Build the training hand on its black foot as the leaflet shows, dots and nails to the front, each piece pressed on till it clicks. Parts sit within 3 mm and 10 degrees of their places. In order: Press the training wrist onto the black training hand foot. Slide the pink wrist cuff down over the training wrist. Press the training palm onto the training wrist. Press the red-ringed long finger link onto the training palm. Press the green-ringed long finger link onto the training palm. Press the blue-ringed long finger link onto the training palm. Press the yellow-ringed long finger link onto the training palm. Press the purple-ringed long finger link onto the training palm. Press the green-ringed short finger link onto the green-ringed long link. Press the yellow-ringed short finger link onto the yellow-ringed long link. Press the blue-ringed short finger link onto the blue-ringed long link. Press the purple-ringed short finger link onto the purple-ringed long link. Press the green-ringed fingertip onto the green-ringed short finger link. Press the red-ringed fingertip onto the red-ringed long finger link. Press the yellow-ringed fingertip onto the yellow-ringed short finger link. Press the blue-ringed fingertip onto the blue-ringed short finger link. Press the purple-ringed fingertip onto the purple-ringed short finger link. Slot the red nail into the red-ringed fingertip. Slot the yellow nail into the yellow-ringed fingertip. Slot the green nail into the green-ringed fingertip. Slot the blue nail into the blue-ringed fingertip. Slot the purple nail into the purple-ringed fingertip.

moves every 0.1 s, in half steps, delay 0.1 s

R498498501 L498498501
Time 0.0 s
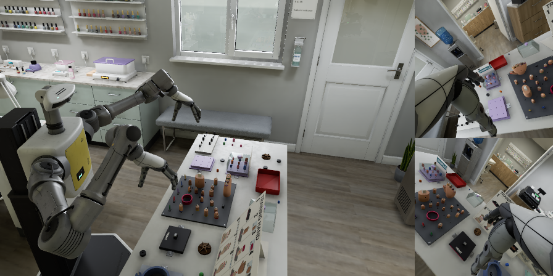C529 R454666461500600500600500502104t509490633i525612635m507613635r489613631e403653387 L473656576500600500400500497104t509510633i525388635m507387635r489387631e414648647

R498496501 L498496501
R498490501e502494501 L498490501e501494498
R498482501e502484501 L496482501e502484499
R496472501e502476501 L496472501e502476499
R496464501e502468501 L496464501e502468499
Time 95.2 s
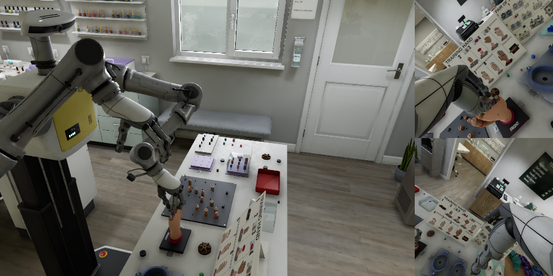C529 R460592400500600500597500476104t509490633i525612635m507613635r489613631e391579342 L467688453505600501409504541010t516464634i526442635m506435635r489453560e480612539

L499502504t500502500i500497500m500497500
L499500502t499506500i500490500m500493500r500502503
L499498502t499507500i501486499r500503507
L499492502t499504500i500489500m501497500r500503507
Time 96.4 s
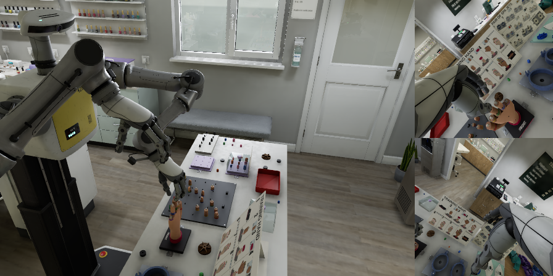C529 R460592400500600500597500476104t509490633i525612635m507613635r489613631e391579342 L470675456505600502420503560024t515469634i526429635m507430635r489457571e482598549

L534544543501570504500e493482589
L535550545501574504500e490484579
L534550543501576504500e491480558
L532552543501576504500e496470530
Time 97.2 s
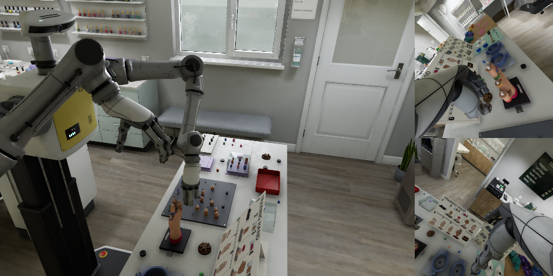C529 R460592400500600500597500476104t509490633i525612635m507613635r489613631e391579342 L484696472503600501512499599024t515470634i526429635m507430635r489457572e481586561

L537550544501576502500
L534548543501574502500
Re504504501 L534550543503574503500e503550435
L534550543503576503500e498578453
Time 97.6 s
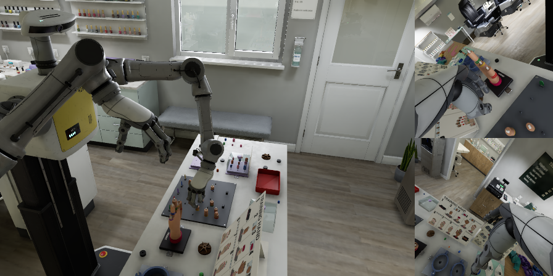C529 R460592400500600500597500476104t509490633i525612635m507613635r489613631e391579342 L492706480502600499561500579024t515470634i526429635m507430635r489457572e483589547

L533554547502576501500e494598462
L532550543502572501500e488602462
L527544538504564501500e484600463
L517530526504544501500e484574469
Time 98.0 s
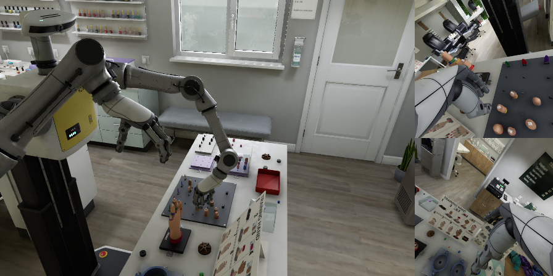C529 R460592400500600500597500476104t509490633i525612635m507613635r489613631e391579342 L499716488500600499592500539024t515470634i526429635m507430635r489457572e481607541

L509518516502522499500e489548482
L502506506502508499500
hold
hold
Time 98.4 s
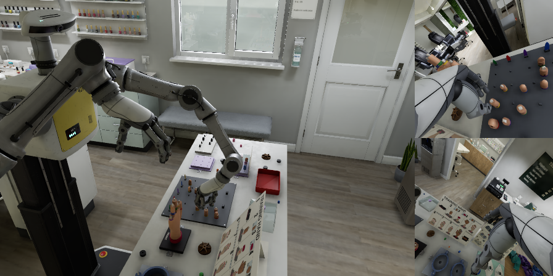C529 R460592400500600500597500476104t509490633i525612635m507613635r489613631e391579342 L500718490500600500595500530024t515470634i526429635m507430635r489457572e480612540

hold
hold
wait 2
L497500505e495518505
L496506507e494526508
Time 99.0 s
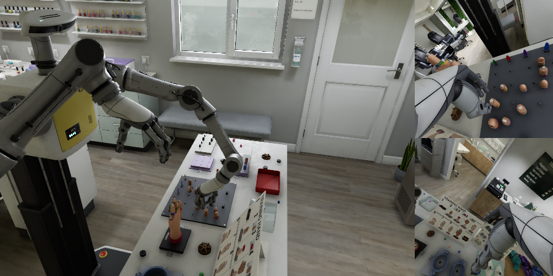C529 R460592400500600500597500476104t509490633i525612635m507613635r489613631e391579342 L500718490500600500595500530024t515470634i526429635m507430635r489457572e480612539

L497522511e488536503
L495536512e484548496
L496538507
L497532503
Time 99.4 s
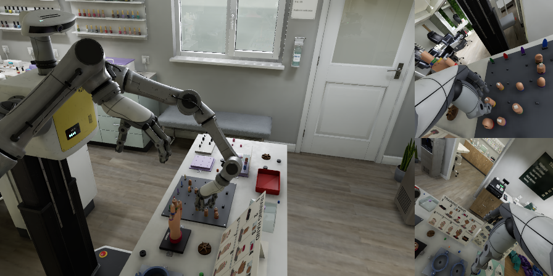C529 R460592400500600500597500476104t509490633i525612635m507613635r489613631e391579342 L500724492500600500595500530024t515470634i526429635m507430635r489457572e478620541

L496520501
L497510503e491526496
Le492520500
hold
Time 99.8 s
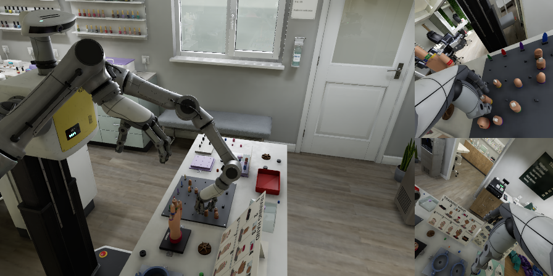C529 R460592400500600500597500476104t509490633i525612635m507613635r489613631e391579342 L500728492500600500595500530024t515470634i526429635m507430635r489457572e476625540

hold
Lt500498500i500501500m500502500
Lt501495500i500504500m500505500
hold
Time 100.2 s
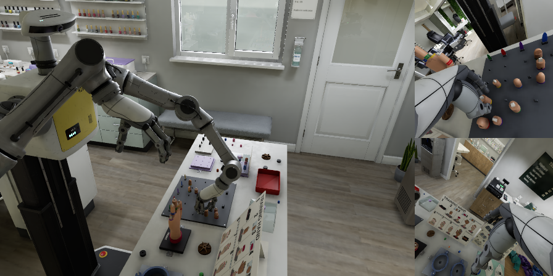C529 R460592400500600500597500476104t509490633i525612635m507613635r489613631e391579342 L500728492500600500595500530022t515469634i526430635m507431635r489457572e476625540

Lt501496500i500504500m500505500
Lt501496500i500504500m500505500
Lt500501500i500504500m500501500
Li500505500m500499500
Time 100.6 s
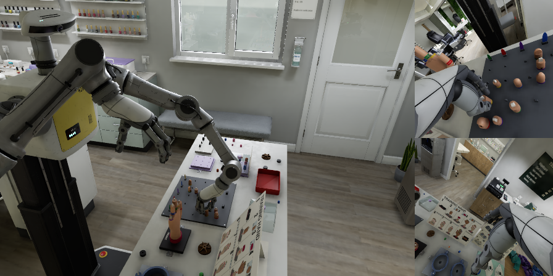C529 R460592400500600500597500476104t509490633i525612635m507613635r489613631e391579342 L500727492500600500595500530013t516465635i526436635m507435636r489457572e476625540

Li500505500
Li500505500
Li500505500
Li500505500
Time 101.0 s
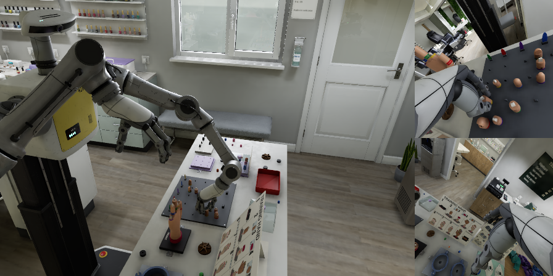C529 R460592400500600500597500476104t509490633i525612635m507613635r489613631e391579342 L500728492500600500595500530012t516466634i526441636m507434636r489457572e476625540

Lt500495499i499501499m500503499r500500499
Lt501494499i499501499m500504499r500500497
L499496502
L499494502t500496499r500500497
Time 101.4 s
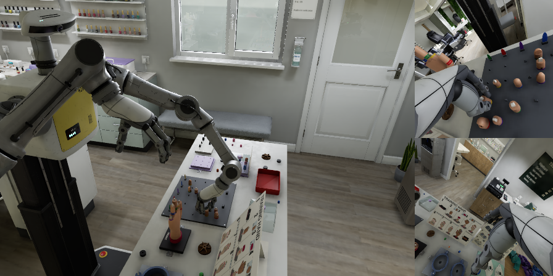C529 R460592400500600500597500476104t509490633i525612635m507613635r489613631e391579342 L500728492500600500595500530009t516464634i525443635m507435636r489456570e476625540

L498488501t500496499r500500497
L496482501t500496499i499502499m500504498
L497472503r500499498
L497466503t500495499r500499498
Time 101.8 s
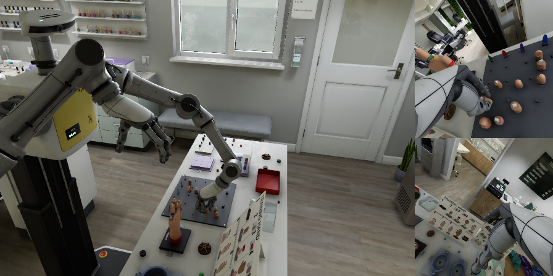C529 R460592400500600500597500476104t509490633i525612635m507613635r489613631e391579342 L500724492500600500595500530009t516464634i525443635m507435635r489456566e477621542

L497470503t500495499
L497480503t500495499
L497490503t500494499r500499499
Lt500494499
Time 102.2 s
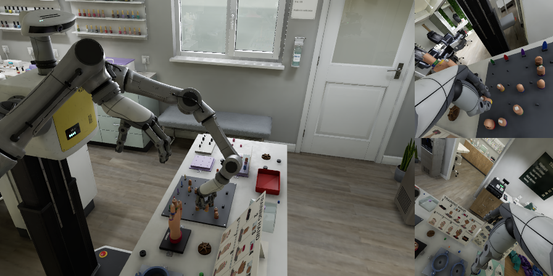C529 R460592400500600500597500476104t509490633i525612635m507613635r489613631e391579342 L500720492500600500595500530009t516464634i525443635m507436635r489455564e479617544

Lt500494499
Lt500494498r500500499
Lt500494498
L496496501500496500500t500494498
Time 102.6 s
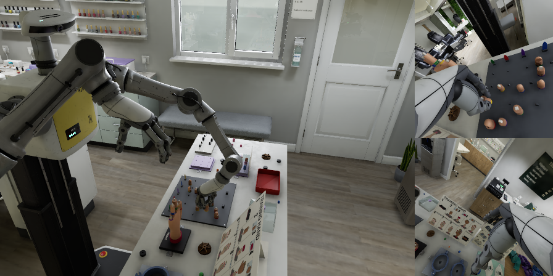C529 R460592400500600500597500476104t509490633i525612635m507613635r489613631e391579342 L500720492500600500595500530009t516464634i525443635m507435635r489455564e479617544

L493490498500488500500t500494498r500500499
L488478493500468500500t499494498
L482464486500450500500t499494498m500504498
L477456483502438499500t499494498
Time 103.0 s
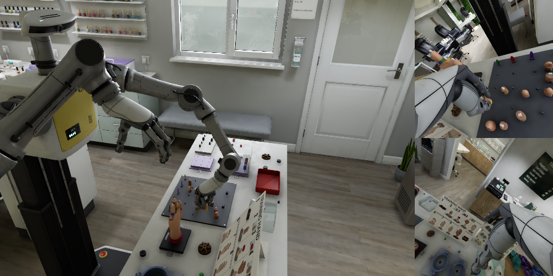C529 R460592400500600500597500476104t509490633i525612635m507613635r489613631e391579342 L498717490500600501590500544009t516464634i525443635m507435635r489455563e479615547

L474452480500432500500t499494498
L472450481500428500500t499494499
L474448480499428498500t499494499e501444551
L473450478499428498500t499494499
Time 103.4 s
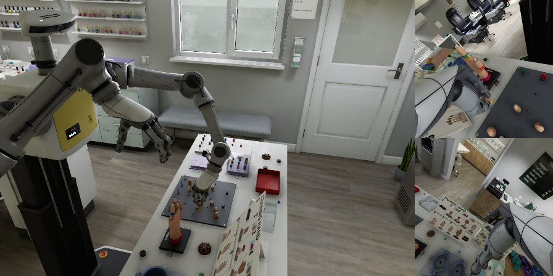C529 R460592400500600500597500476104t509490633i525612635m507613635r489613631e391579342 L493707485500600503554498584009t516464634i525443635m507435635r489455562e480601563

L473450478499428498500t499493498i500502500r500499499
L472452479499428498500t499493498
L473450478501428498500t499493498
L473450476501428498500t499494498m499505499
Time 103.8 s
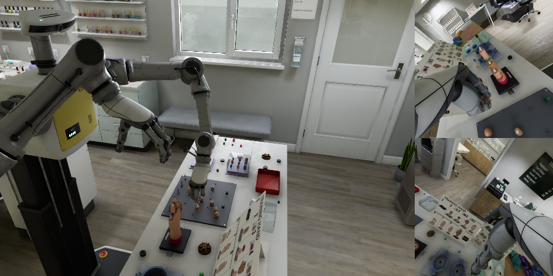C529 R460592400500600500597500476104t509490633i525612635m507613635r489613631e391579342 L489698481500600504511497599009t516464634i525443635m507435635r489454562e480591567

L473452476501430498500t499494498
L471456477501432498500t499494498
L471460477501432496500t499494498
L470466475503432495500t499494498i500501499e501472442
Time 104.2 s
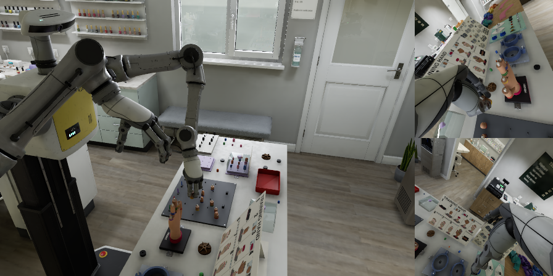C529 R460592400500600500597500476104t509490633i525612635m507613635r489613631e391579342 L483688475499600504456496590008t516464634i525443635m506435636r489454562e481572555

L466472472503430495500t498494498e505510455
L461482469505428495500t498494499e508530444
L456488468505426495500t498494499e504532416
L456496466505432495500t498494499e500526399
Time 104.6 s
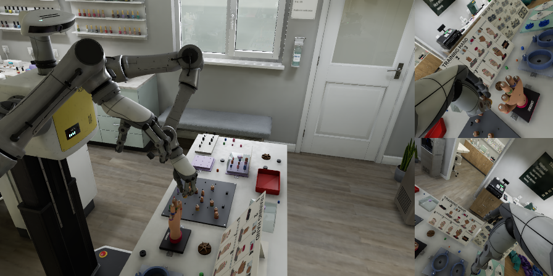C529 R460592400500600500597500476104t509490633i525612635m507613635r489613631e391579342 L477684470499600505421496562008t516464634i526443635m506435636r489454562e482573548

L460498465505440495500t498494498e494526398
L470498475503460495500t498494498e493520425
L482500488501478498500t498494498m500505497e495510458
Lt498495498i500501500
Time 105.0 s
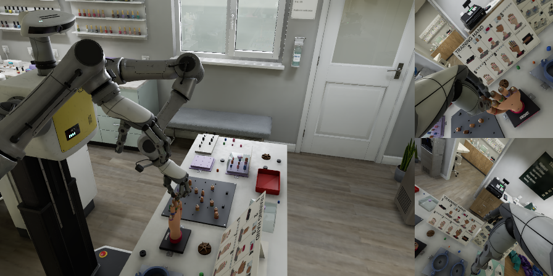C529 R460592400500600500597500476104t509490633i525612635m507613635r489613631e391579342 L471683464499600507404497529008t516463634i525443635m506435636r489454562e481578531

Lt498495498
Lt498495498i500501500m500505498
Lt498495498
Lt497495499
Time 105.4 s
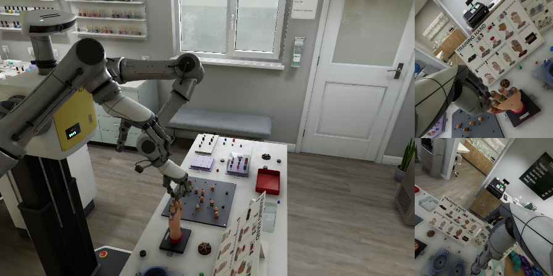C529 R460592401500600500597500476104t509490633i525612635m507613635r489613631e391579342 L471683464499600507404498526008t516463634i526442635m506435635r489454562e481578529

Lt497495499
Lt497494499
Lt497494498
Lt497494498
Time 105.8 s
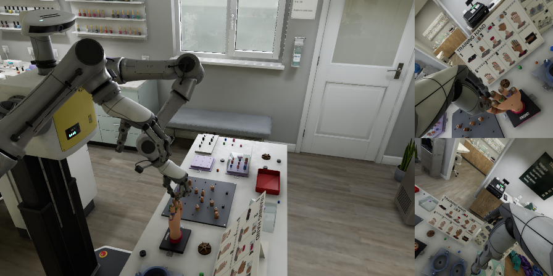C529 R460592400500600500597500476104t509490633i525612635m507613635r489613631e391579342 L471683464500600507404498527008t516464634i525443635m506435635r489454562e481578528

Lt497494498
Lt497495499
Lt497495499
Lt497495498
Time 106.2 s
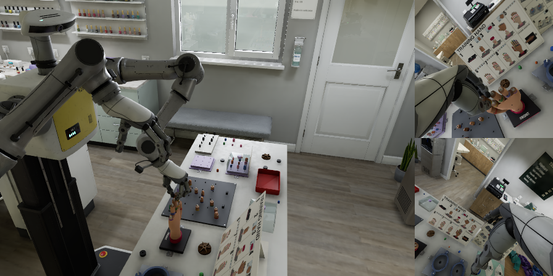C529 R460592400500600500597500476104t509490633i525612635m507613635r489613631e391579342 L471683464500600507404498527009t516464634i525442635m506435635r489454562e481578528

L493500496498502499500t497494498
L492502494495502497500t497494498
L492504492495502495500t497494499
L490504492495502497500t497494499
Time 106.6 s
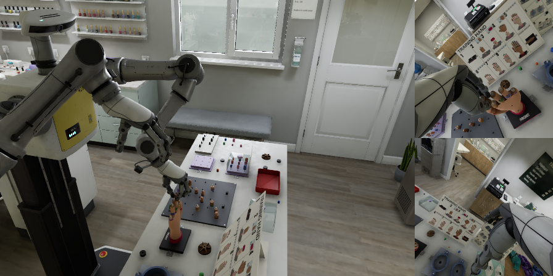C529 R460592401500600500597500476104t509490633i525612635m507613635r489613631e391579342 L471684464502600505404501527008t516464634i525443635m506435635r489454562e481579528

L490504492t497494499
Lt497494498
Lt497494498
Lt497494498
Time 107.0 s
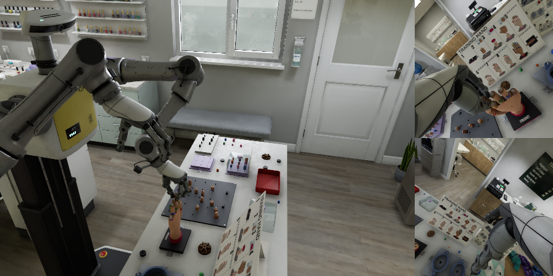C529 R460592401500600500597500476104t509490633i525612635m507613635r489613631e391579342 L471684464503600504404502526008t516463634i525443635m506435635r489454562e481580528

Lt497494498
Lt497494498
Lt497494498
Lt497494498
Lt497494498
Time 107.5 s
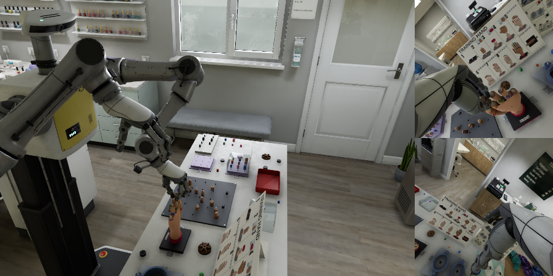C529 R460592401500600500597500476104t509490633i525612635m507613635r489613631e391579342 L471684464503600504404502526008t516463634i525443635m506435635r489454562e481580528

Lt497494498
Lt497494498
Lt497494499
Lt497494499
L491504490498504501500t497494498
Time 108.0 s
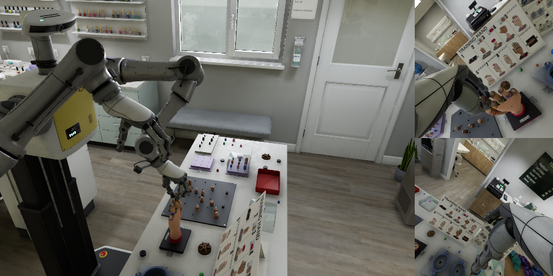C529 R460592401500600500597500476104t509490633i525612635m507613635r489613631e391579342 L471684464503600504404502526008t516464634i525443635m506435635r489454562e481580528

L491506490t497494498
L489510489501504502500t497494498
L486516487t497494498
L486522487501504502500t501493498i500502499
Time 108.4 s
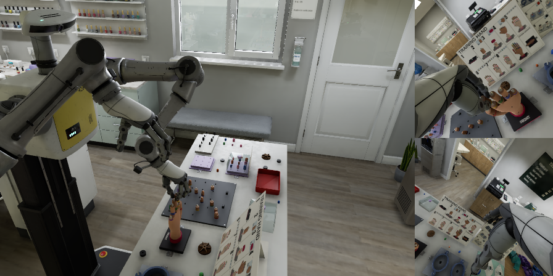C529 R460592401500600500597500476104t509490633i525612635m507613635r489613631e391579342 L471684464503600504404502527008t516464634i525444635m506435635r489454562e481580528

L486524487
L488518487
L486514487
hold
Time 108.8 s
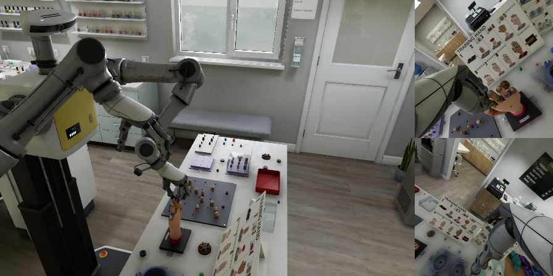C529 R460592401500600500597500476104t509490633i525612635m507613635r489613631e391579342 L471686464504600504404502527007t516463634i525444634m506436635r489454562e481583528

hold
L486514487
hold
hold
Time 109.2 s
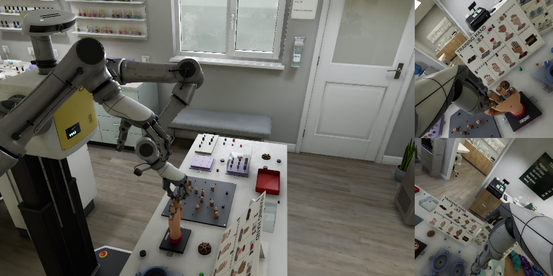C529 R460592401500600500597500476104t509490633i525612635m507613635r489613631e391579342 L471686464504600504404503527007t516463634i524444634m506436635r489454562e481583528

L486510487
L486508487
L486502487
L484498488
L486494487
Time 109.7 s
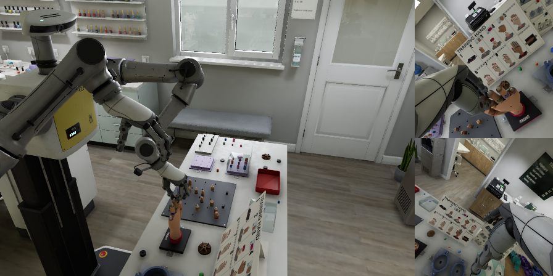C529 R460592401500600500597500476104t509490633i525612635m507613635r489613631e391579342 L471686464503600505404502527008t516463634i525443634m506435635r489454562e481582528

L486494487
hold
hold
L488496487
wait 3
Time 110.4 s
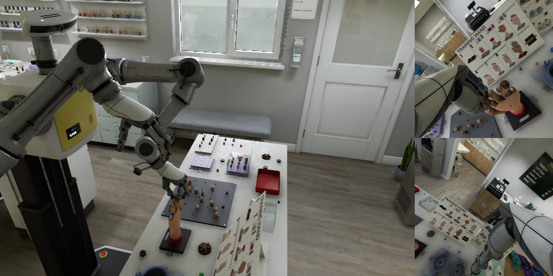C529 R460592401500600500597500476104t509490633i525612635m507613635r489613631e391579342 L470686464503600505404502527008t516463634i525442635m506435635r489454562e481582528

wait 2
L488496487498504501500e497496490
L486496485497504497500
L483496484498504494500
L483498482498506492500
L485504481
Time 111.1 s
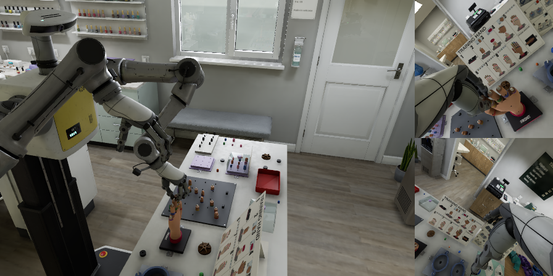C529 R460592401500600500597500476104t509490633i525612635m507613635r489613631e391579342 L470685464507600505404505528009t516463634i525441635m506435635r489454562e481582525

L485508483
L485510483
hold
hold
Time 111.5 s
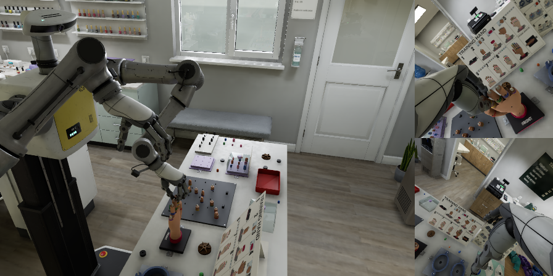C529 R460592401500600500597500476104t509490633i525612635m507613635r489613631e391579342 L470686464509599504404507528008t516463634i524442635m506435635r489454562e481583525

L483506484
L483502484
L483498484
L485492483
L485490481
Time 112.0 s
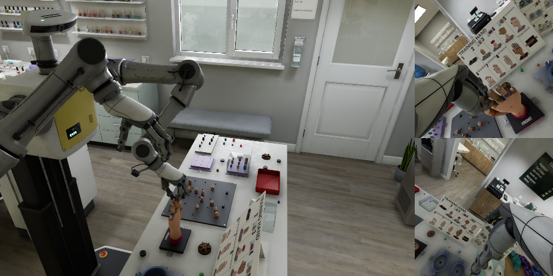C529 R461592401500600500597500476104t509490633i525612635m507613635r489613631e391579342 L470686464509600505404507528009t516463634i525441635m506435635r489454562e481583526

L485490481
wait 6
L484492479
L484494479498506501500
L484498477
